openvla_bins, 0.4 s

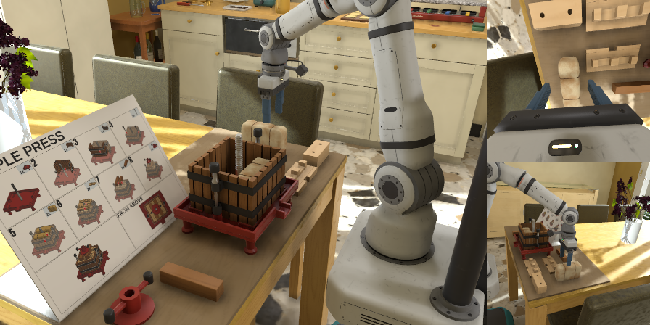R 85 -142 1319, 0 88 47, -47 42 -78, 74. Camera 625, 0 -89 -46

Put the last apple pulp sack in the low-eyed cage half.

128 151 140 127 127 128 171
